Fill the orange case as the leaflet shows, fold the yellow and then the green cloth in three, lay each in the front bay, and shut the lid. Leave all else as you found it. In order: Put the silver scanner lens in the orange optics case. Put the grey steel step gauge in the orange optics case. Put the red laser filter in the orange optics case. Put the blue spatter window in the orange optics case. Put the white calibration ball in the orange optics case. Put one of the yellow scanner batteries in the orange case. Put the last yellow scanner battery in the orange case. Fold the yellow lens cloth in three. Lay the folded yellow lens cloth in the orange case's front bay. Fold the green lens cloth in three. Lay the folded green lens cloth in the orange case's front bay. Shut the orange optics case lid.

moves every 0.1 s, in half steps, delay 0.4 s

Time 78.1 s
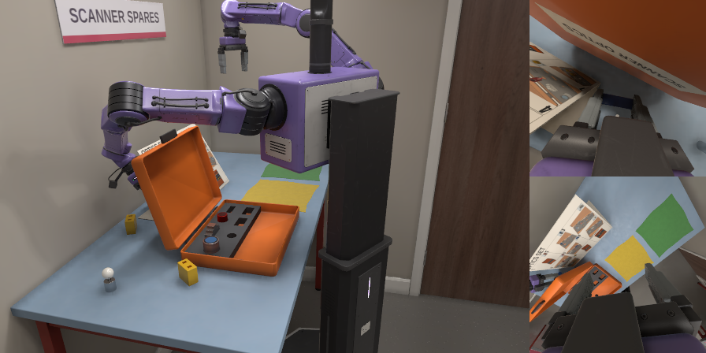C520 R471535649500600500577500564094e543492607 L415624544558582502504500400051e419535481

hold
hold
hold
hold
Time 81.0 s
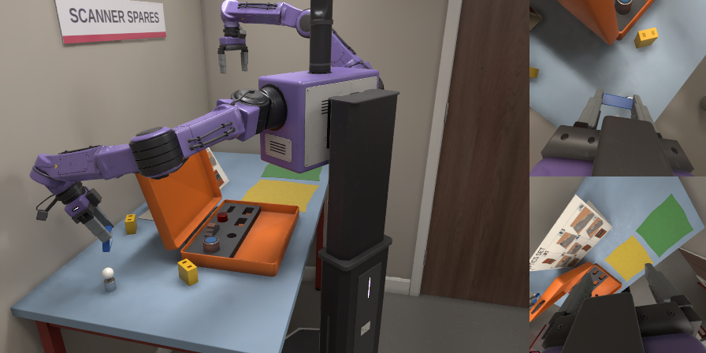C520 R471535649500600500577500564094e543492607 L393620480545588512525500403051e443552442

L504498489 B469498567
R501498496 L503498497 B468498568
B470498565
B474499556
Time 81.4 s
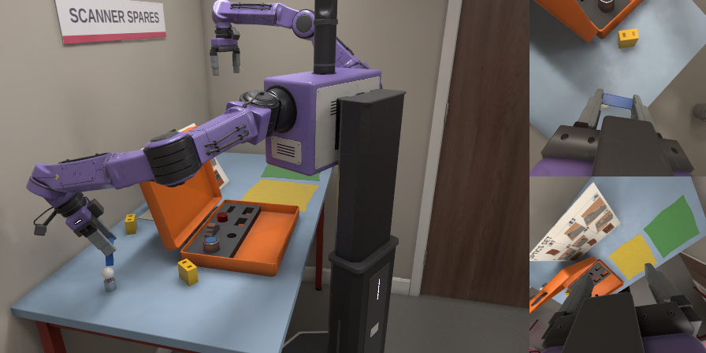C520 R462535635500600500570500572094e540492602 L403620459544588516535500406051e454552429

B479499545
B485499530
R498504506 L496500505 B493500514
R499504508 L495500507
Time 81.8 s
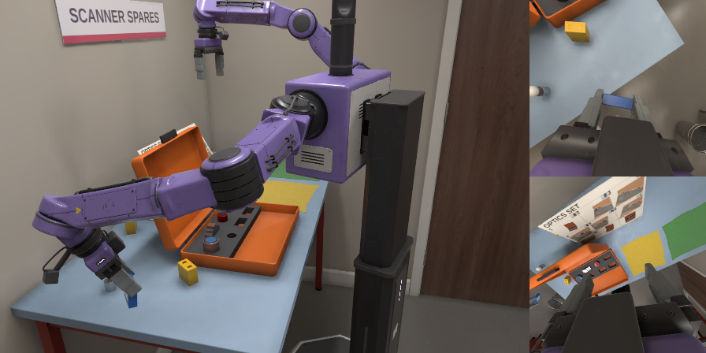C520 R452534605500600500554500584094e533492589 L429620421539588525553500415051e485552403

hold
hold
R502498501
hold
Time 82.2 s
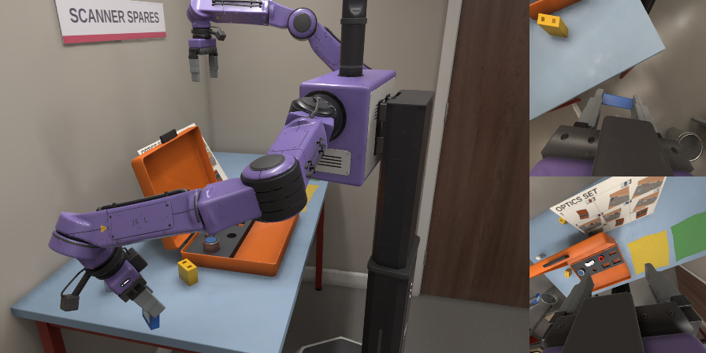C520 R450534593500600501547500588094e531492582 L441620408537588528560501420051e502552392

hold
hold
hold
L499498502
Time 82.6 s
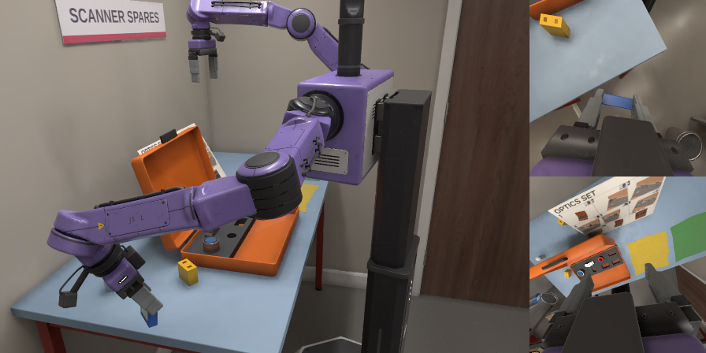C520 R449535595500600500548500588094e532492583 L440620410538588528559500419051e501552393

hold
hold
hold
L500500528495490502500
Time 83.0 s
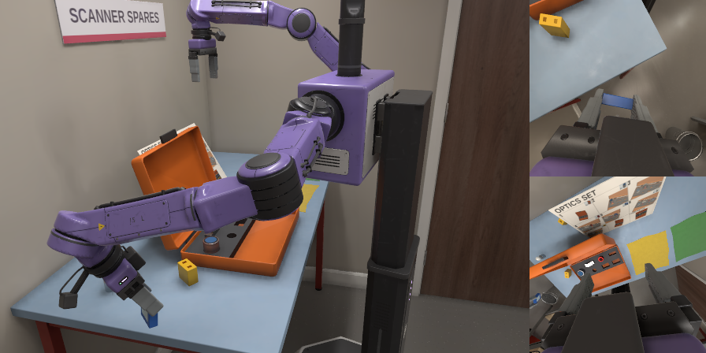C520 R449535595500600500548500588094e532492583 L440620409538588528559500419051e501552393

L501502558489478507500
L503502587486468510500
L506502603482462513500
L504502613482458514500
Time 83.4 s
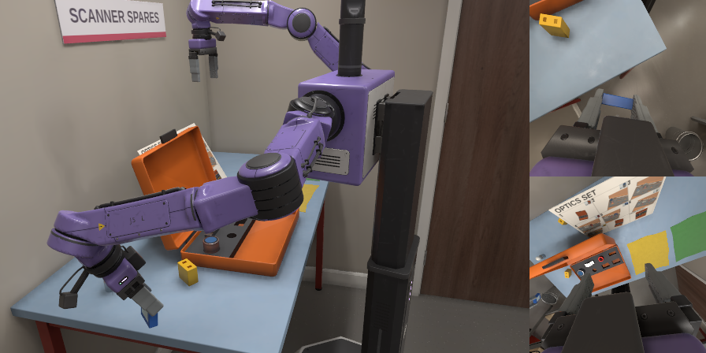C520 R450535595500600500548500588094e532492583 L440620409538588528559500420051e501552393

L503502617482456514500
L503502617482456514500
L504502615482456514500
L508502614480456514500
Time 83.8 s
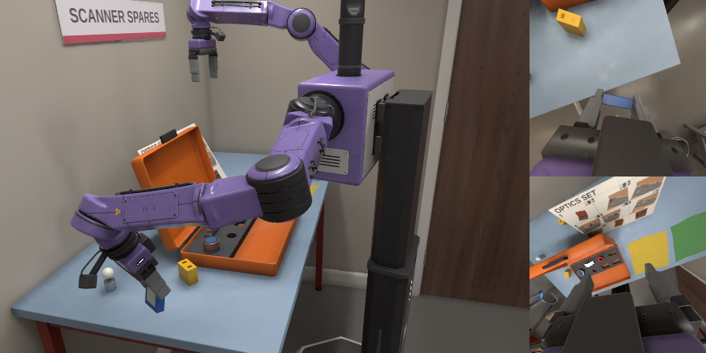C520 R449535595500600500548500588094e532492583 L440621421530592526571497429051e504552392

L510500615480456514500
L512500614482456514500
L515502613482456513500
L519504612488454510500
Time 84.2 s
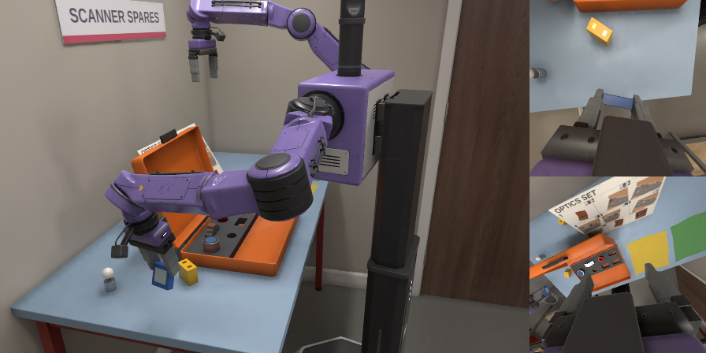C520 R449535595500600500548500588094e532492583 L440622442515597520588496452051e505552391

L524504612492452505500
L530504612497450503500
L535504612499450502500
L539504611500450500500
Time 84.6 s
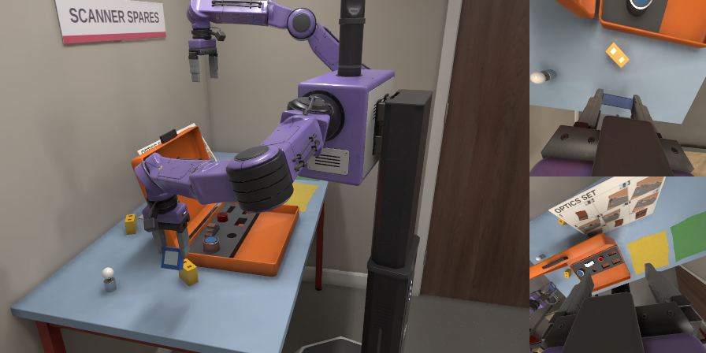C520 R450535595500600500548500588094e532492583 L442622460504599511597499476051e497549394

L542506610500450500500
L542506608502450501500
L544506609502450501500
L542506608502450501500
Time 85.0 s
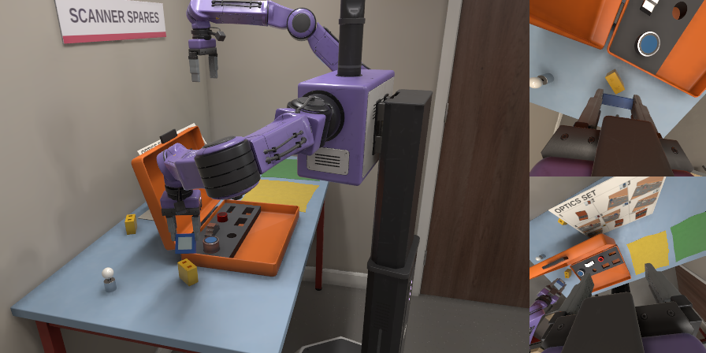C520 R450535595500600500548500588094e532492583 L446623479499600508600500503051e484546400

L542506610502450501500
L537506610504450501500e433486609
L535504612507452505500e443490611
L529504614513454511500e454500611
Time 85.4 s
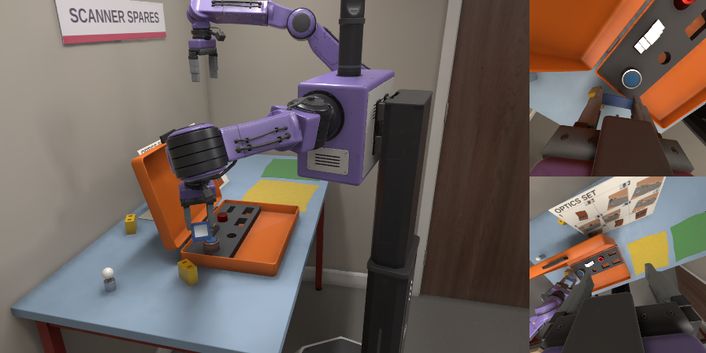C520 R449535595500600500548500588094e532492583 L453624497497600508595501531051e470543412

L525504614516458519500
L521504615519458524500
L518502616520460525500
L518502616520460525500e485504629
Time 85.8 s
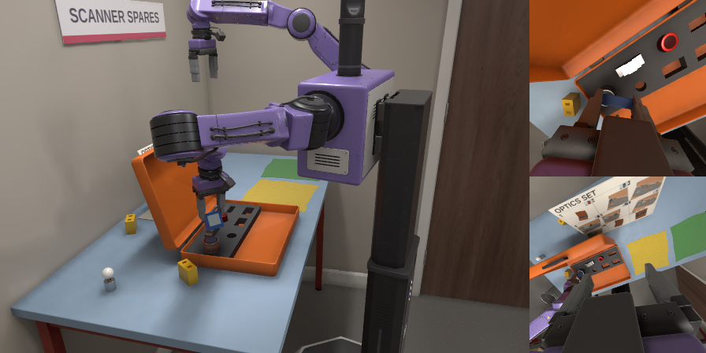C520 R449535595500600500548500588094e532492583 L458625515493599508583501556051e457541430

L516502615520460525500e495514631
L516500615520460525500e504516630
L514500615520460527500e515518634
L514500615520460527500
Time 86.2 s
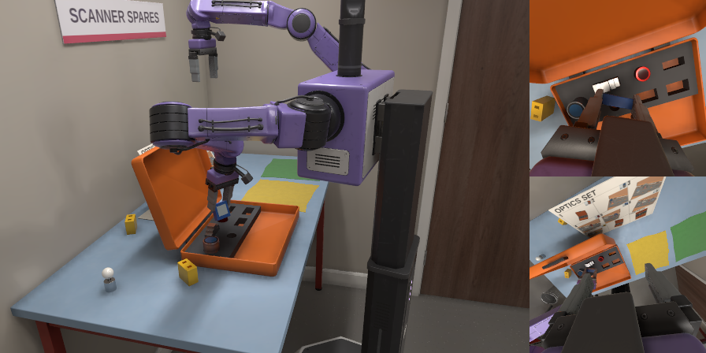C520 R450535595500600500548500588094e532492583 L462626533478597514567505574051e451540450

L515502613520462527500
L514512599519466524500
L512526582516472521500e544532598
L505542553512480513500e533540564
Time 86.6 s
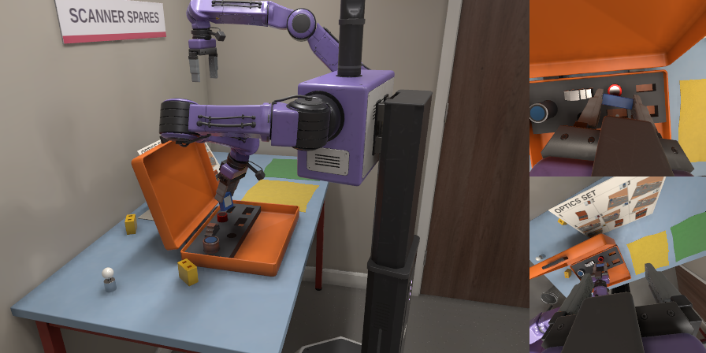C520 R450535595500600500548500588094e532493583 L464627550463592516550505586051e451542472

L502550529e524542539
L498540510
hold
hold
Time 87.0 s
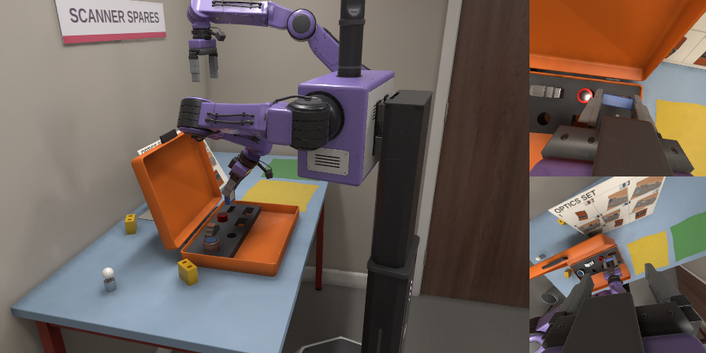C520 R450535595500600500548500588094e532493583 L466630568447583515530501595051e457545492

hold
hold
hold
L498502499
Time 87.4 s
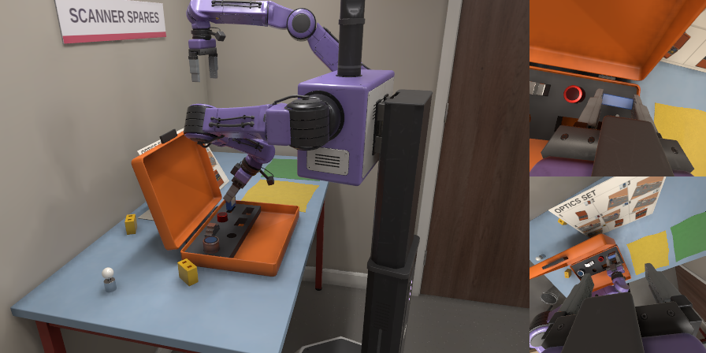C520 R449535595500600500548500588094e532492583 L466636570445582516527500596051e460551497

L497506497499498502500
L497510497
L499512497
L501514498500500500500
L503514499
L502514501
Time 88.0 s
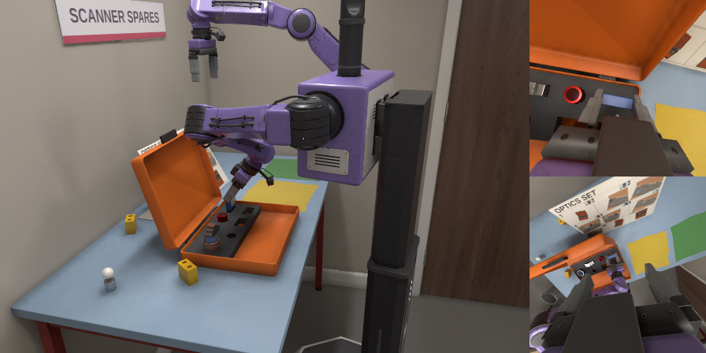C520 R450535595500600500548500588094e532492583 L466636570445582516527500596051e460551497

L500514500
L500514500
L500514500
L500514500
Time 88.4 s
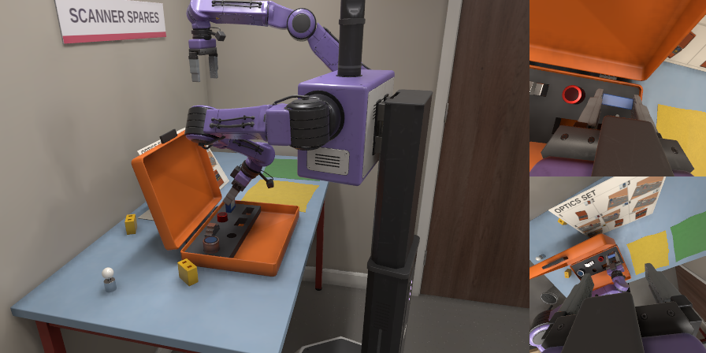C520 R450535595500600500548500588094e532492583 L466638570444582515526500596051e460552498

L500516500
L500516500
L500514500
L500510500
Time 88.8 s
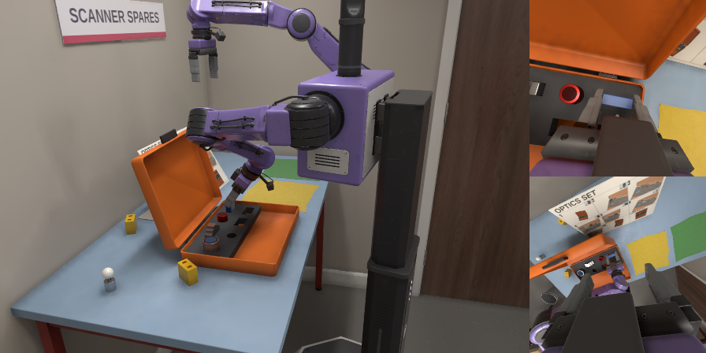C520 R450535595500600500548500588094e532492583 L466640570445582515526500596051e461553498

hold
hold
hold
L500502500500500500510
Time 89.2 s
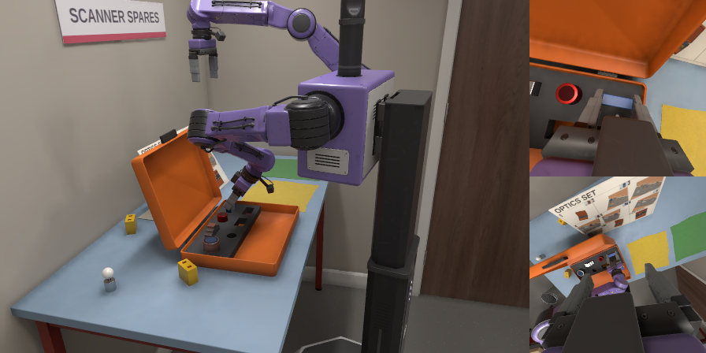C520 R450535595500600500548500588094e532492583 L466643570444582515526500596051e461555499

L500502500500500500509e500510496
Le500510496
hold
hold
hold
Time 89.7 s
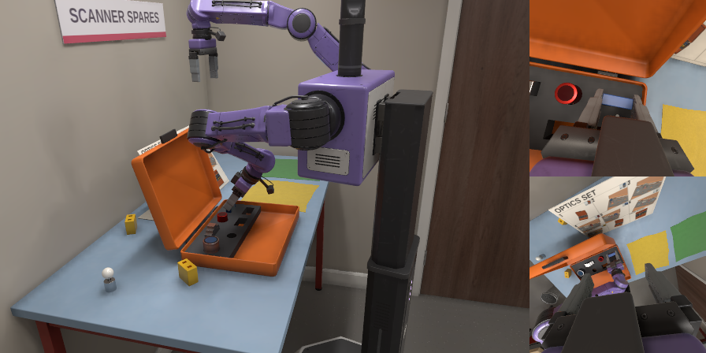C520 R450535595500600500548500588094e532492583 L466643570444582515526500596053e462555499

L501496498
L500472500
L499444497
L496414483499504497500
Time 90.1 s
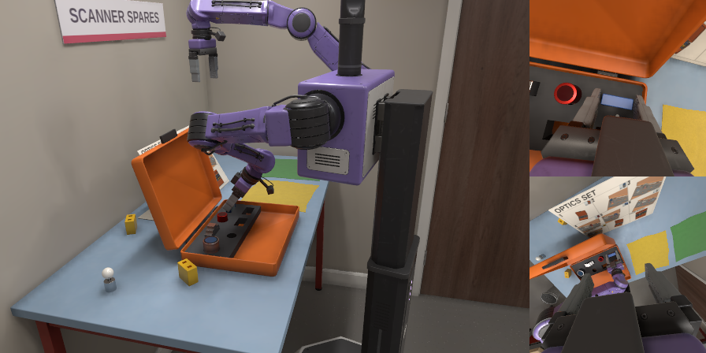C520 R450535595500600500548500588094e532492583 L466644570444582515526500596060e461556498

L493402461496508494500e466432449
L489420427493514489500e452444411
L484450396491520484500e451458376
L478478372490526481500e454472350
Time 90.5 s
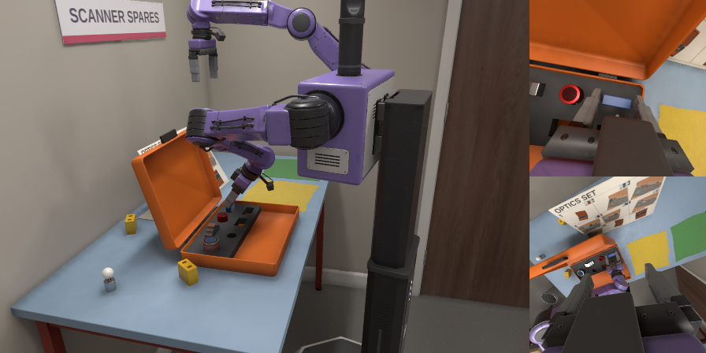C520 R450535595500600500548500588094e532492583 L466640570444582515526500596060e461553498

L478492361490528481500
L477498359490528481500
L479498359491528479500e499486322
L476500360489528479500e516494316
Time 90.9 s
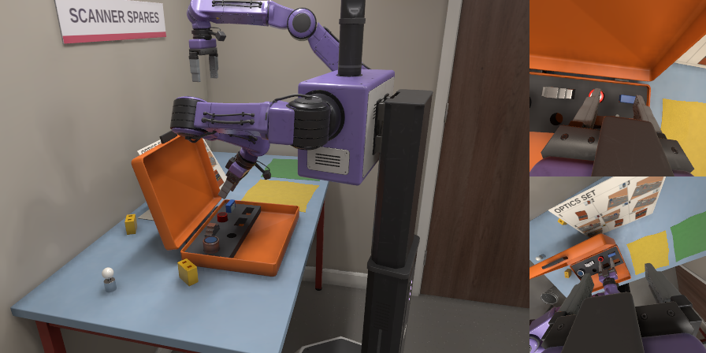C520 R450535595500600500548500588094e532492583 L464627560450585517533501594060e454544486

L472500361490528481500
L466500363490526486500
L460500363493522489497
L455500365493520491500
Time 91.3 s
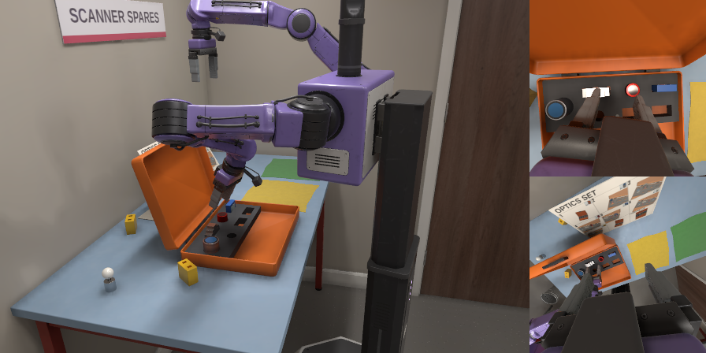C520 R449535595500600500548500588094e532492583 L461626538462590520548501588060e450540458

L452502366494520493500
L450502368494520493500
L447504369494520493497
L437504373493520495500
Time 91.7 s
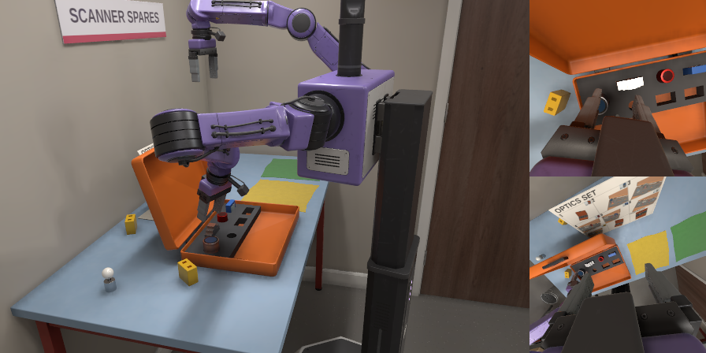C520 R449535595500600500548500588094e532492583 L456626515473594520561500580057e458540428

L426504380493520495500
L408504394493518495500
L392504412495516496500
L379506435497512497500
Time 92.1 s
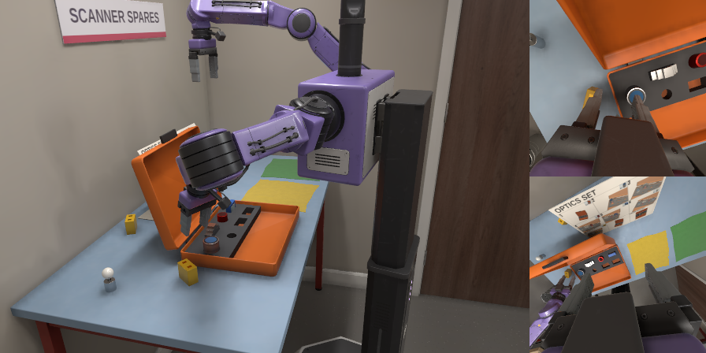C520 R450535595500600500548500588094e532492583 L447626491480596520570500571054e476544406

L370506453498510499500
L363506472500508500500
L359506483499508502500
L358506491499508502500e417472571
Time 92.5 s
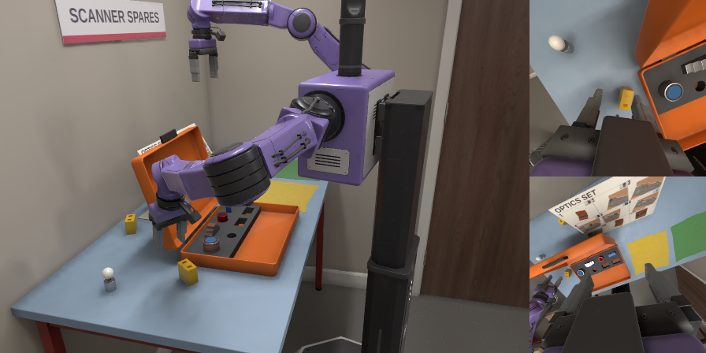C520 R450535595500600500548500588094e532492583 L434626476484597519577500564054e487549398

L365510494499506502500e421484577
L396526497499504502500
L434538499
L468534499
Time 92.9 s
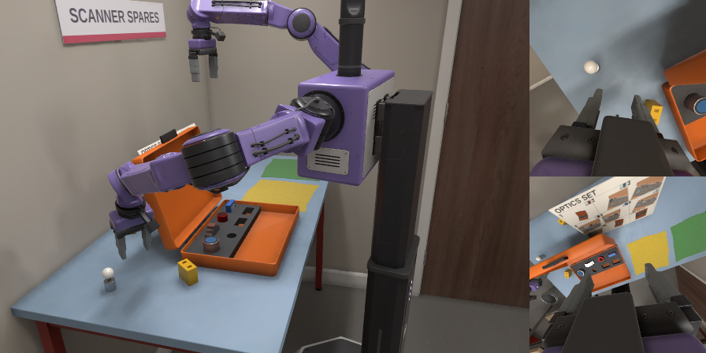C520 R450535595500600500548500588094e532492583 L413627469486597520580499560054e478544405

L489520500
hold
hold
hold
